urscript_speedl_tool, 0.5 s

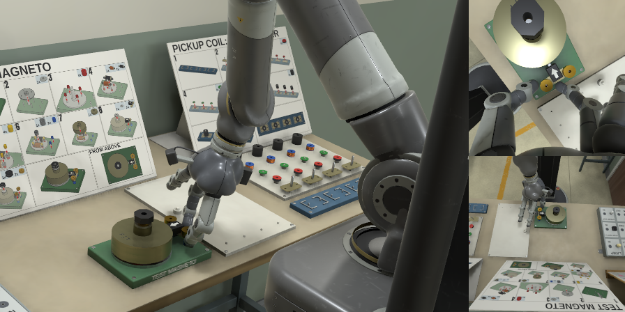R 0 730 1302, -27 96 2, -18 -7 98, 32, tips 0 -28 176, 30 125 157, 0 27 178, -30 124 157. Camera 778, 5 40 91, 99 -11 0

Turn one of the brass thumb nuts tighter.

speedl(in_tool([0.004, -0.002, -0.001, 0.00, -0.01, -0.01]), a=5)
rq_move(209)
set_thumb([0.000, 0.000, 0.000])
set_index([0.000, 0.000, 0.000])
set_middle([0.000, -0.002, -0.001])
set_ring([0.000, 0.000, 0.000])
